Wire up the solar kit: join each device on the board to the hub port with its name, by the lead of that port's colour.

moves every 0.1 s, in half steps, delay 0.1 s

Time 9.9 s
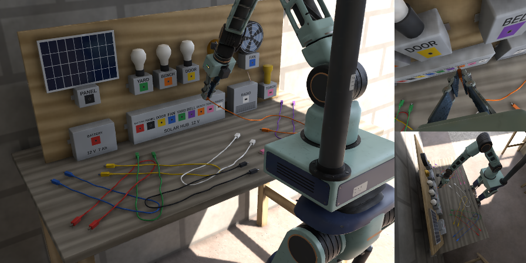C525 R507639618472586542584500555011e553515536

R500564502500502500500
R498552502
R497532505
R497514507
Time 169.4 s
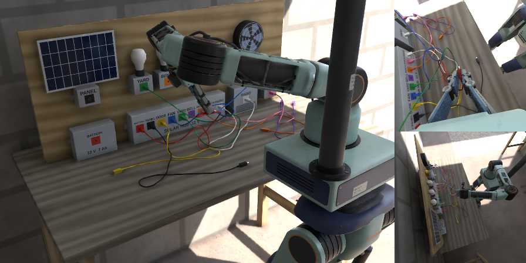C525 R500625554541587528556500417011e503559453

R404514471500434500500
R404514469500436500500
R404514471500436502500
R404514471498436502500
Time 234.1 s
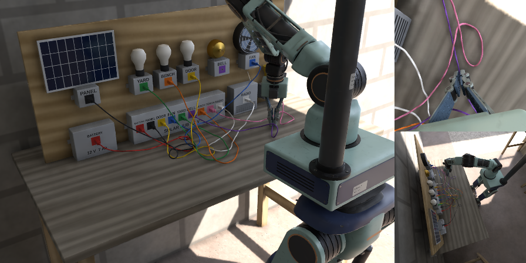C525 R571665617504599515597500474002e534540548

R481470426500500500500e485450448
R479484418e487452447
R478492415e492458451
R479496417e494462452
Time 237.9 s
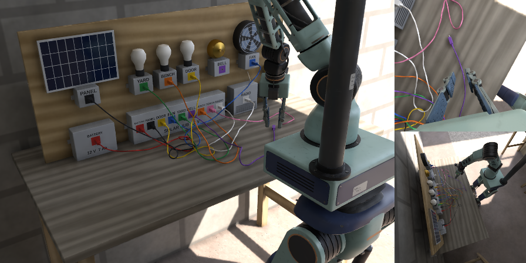C525 R567650588509595529596500472032e538513521

R531482592527502492500e532500534
R528486578521502494500e499514527
R521488561517502494500e473526516
R510490541511500496500e469524506
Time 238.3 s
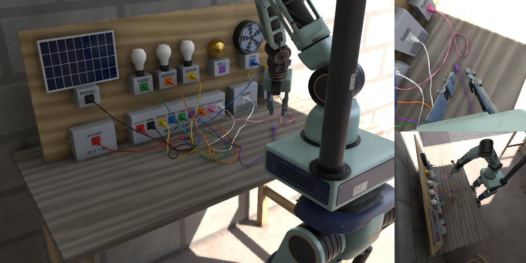C525 R574648606514589544596500470032e539516527

R504494518506500499500e480514500
hold
hold
hold
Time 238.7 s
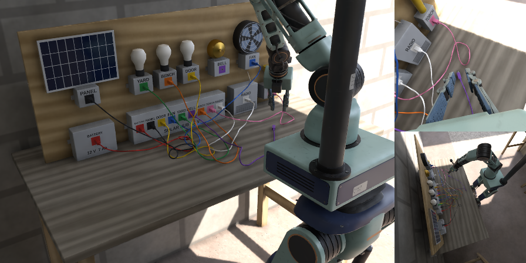C525 R574646610515587548595500470032e537518527

hold
hold
hold
R495526503500496500500
R491550508502490498500
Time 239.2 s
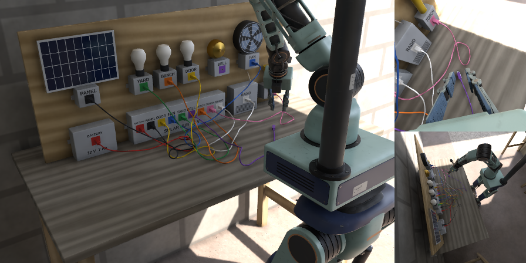C525 R574648610514587548596500471032e534521528

R488564511502486498500
R490564510502488500500
R495556507502492500500
R496544503
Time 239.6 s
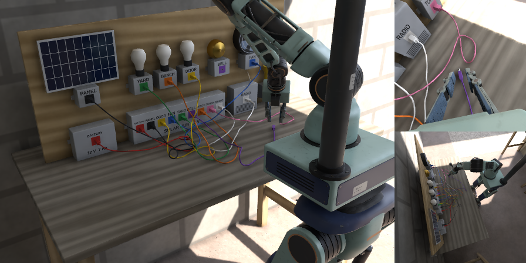C525 R572662612511586550598499480032e520539534

R498528500
R500516500
hold
hold
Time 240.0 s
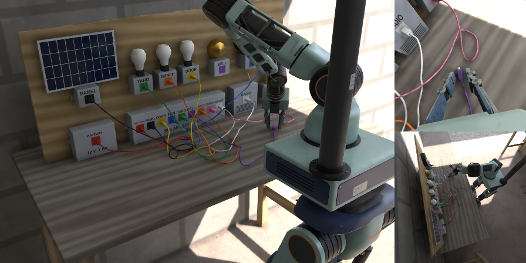C525 R572666612511586550598499480032e518544535

hold
R500500498500500500468
hold
R500500500
hold
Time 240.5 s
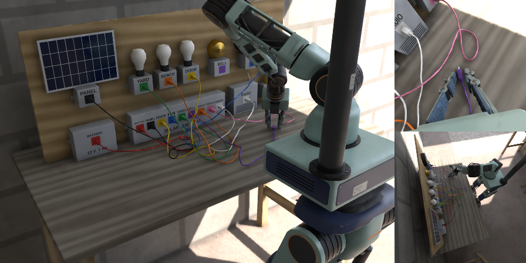C525 R572666612511586550598499480014e518544535

hold
hold
hold
hold
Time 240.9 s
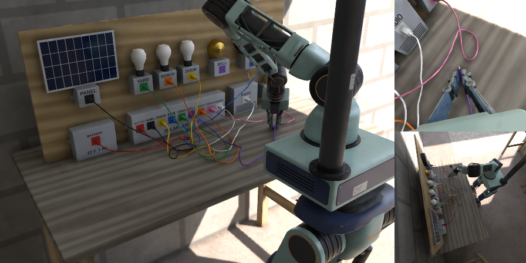C525 R572666612511586550598499480011e518544535

R498476500500498500500
R496448501500496500500e527442484
R496424501500494500500e548412474
R496410503500494500500e562398463
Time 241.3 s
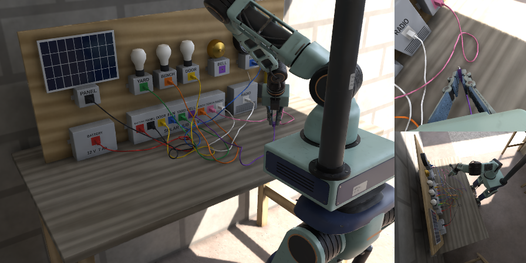C525 R571659612510586550598499482011e523533531

R494402501498494500500e579392455
R492400502498492500500e590396449
R487400507500490500500e574418444
R482404510500486500500e537448441
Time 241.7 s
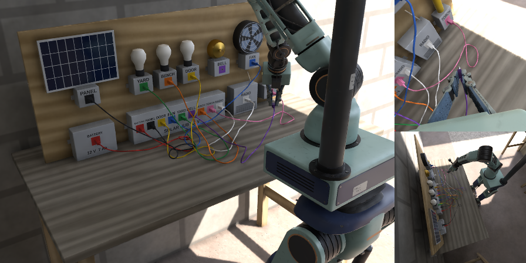C525 R570640612507586550599500487011e537516523

R466412513500478500500e510472447
R452422516500472500500e503482456
R445438519500468498500e507488472
R439448523500466500500e511490485
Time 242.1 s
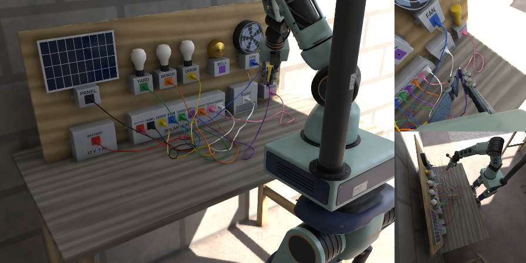C525 R562618615498586551600500505011e542507511

R437450523500466500500e513492493
R437450523500466500500e512492498
R434450526498464500500e509496506
R431450530498464502500e505502515
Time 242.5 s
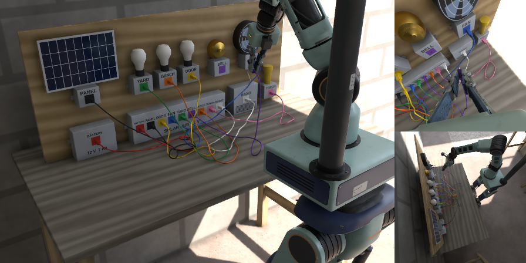C525 R548607620486586548595499530011e544505510

R431454541500468502500e495512526
R430460547500472500500
R444470544500480500500
R461482537502488502500
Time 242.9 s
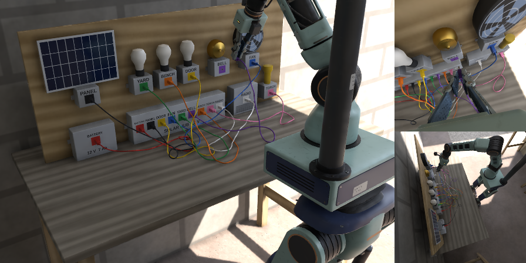C525 R533598629475587542586499551011e542509517

R480492520
R493496507500498502500
hold
hold
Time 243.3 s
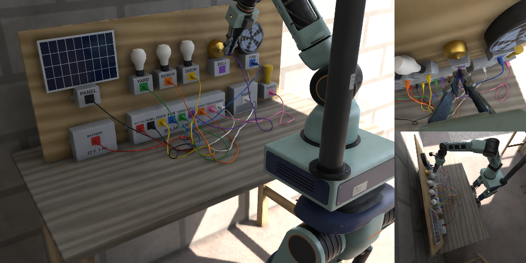C525 R529596632473587542584500555011e541510519

hold
hold
hold
hold
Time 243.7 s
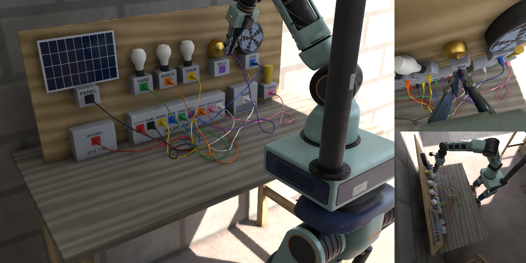C525 R529596632473587542584500554011e541510519

hold
hold
hold
hold
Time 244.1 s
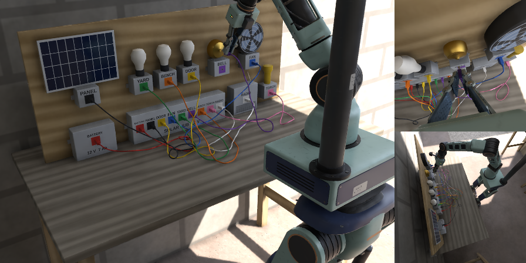C525 R529596632473587542584500554011e541510519

hold
hold
hold
hold
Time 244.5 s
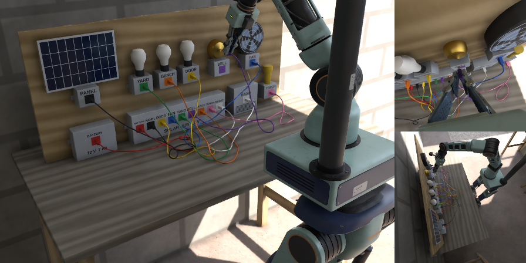C525 R529596632473587542584500554011e541510519

hold
R500520500
R502542500
R504558499502500500500
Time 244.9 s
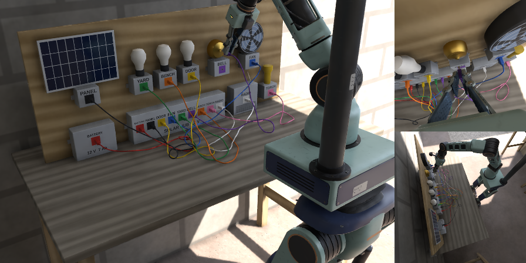C525 R529599632473587542584500554011e541511520

R502560500e491514516
R502554500e489514517
R502544500e493512516
R500528500
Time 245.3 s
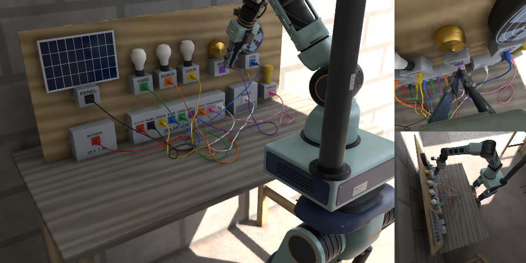C525 R529611632473587542584500555011e539514524

R497514505
R493506507
R492502510
R492498512
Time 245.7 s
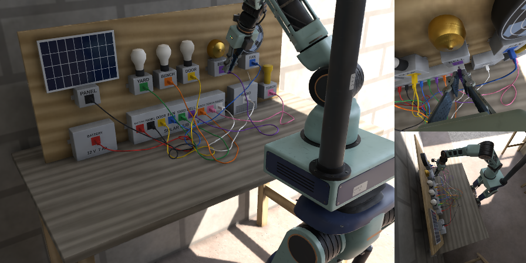C525 R529614634473587542584500555011e538515525

R491498516
R489500518
R488500519
R483500528
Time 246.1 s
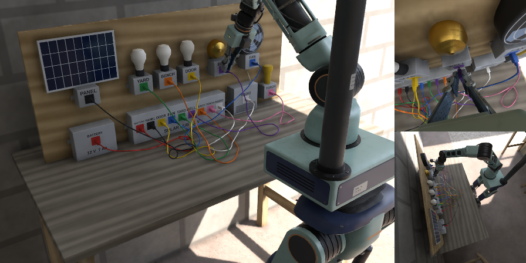C525 R527614636473587541584500555011e537518528

R481502528
R486502521
hold
hold
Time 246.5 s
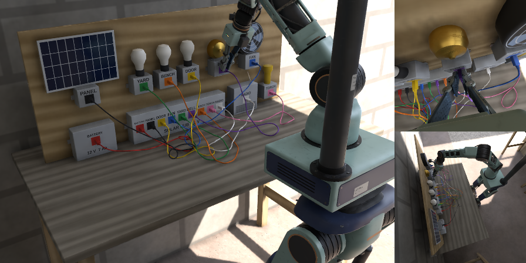C525 R526614637474588540584500555011e536519529

R494500509
R498500502507500503521
R500500500
hold
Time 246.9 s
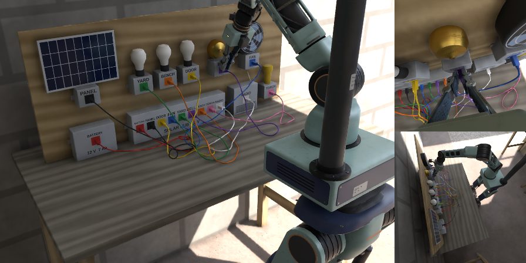C525 R526614638473587542584499555019e537518528

hold
hold
hold
R509482486
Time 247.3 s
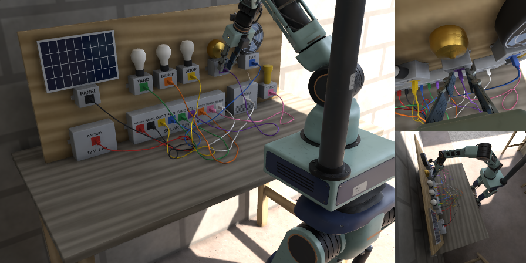C525 R526614637473586543584499555032e538517528

R518462468500500500508e513472465
R521446445502500502500e525454442
R518444429505500503524e541442422
R509450416507500507500e559436410
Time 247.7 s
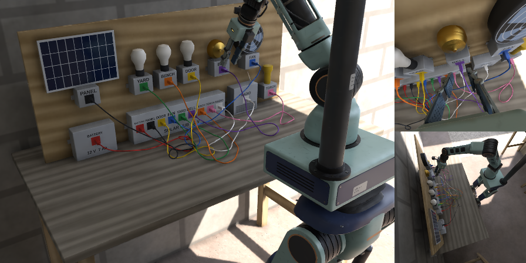C525 R531604627472585545584499554049e544508516

R502460408510500508522e578438404
R498468409511500506500
R498472413509500506518
R499480433507500505500
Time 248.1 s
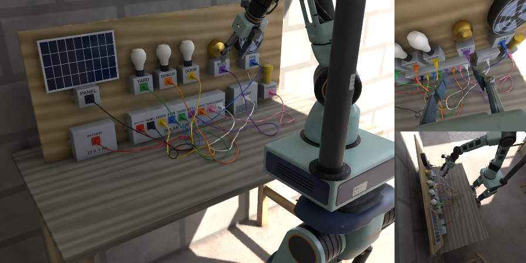C525 R531596607467579552584499554077e566495496

R499490457
R498496470500498502500
R498492478502498502500
R502490489
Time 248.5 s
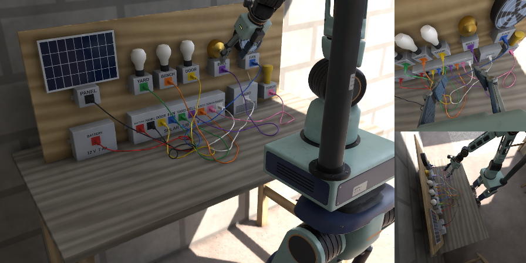C525 R531594600465577554584500555080e587494494

R497496496500500500500
hold
hold
hold
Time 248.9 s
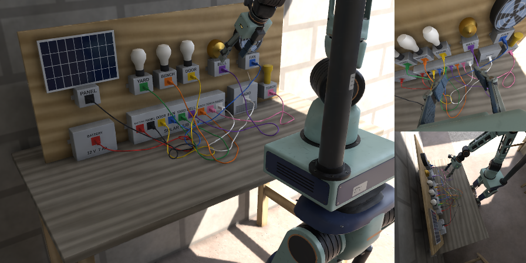C525 R531593599465577554584500555080e588494494

hold
hold
hold
hold
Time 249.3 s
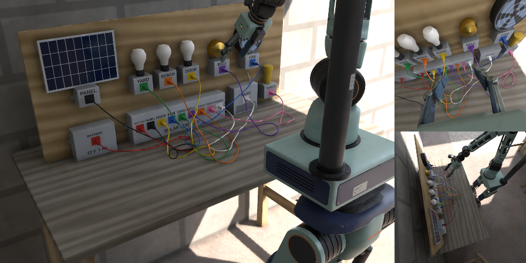C525 R531593599465577554584500555080e588494494

hold
hold
hold
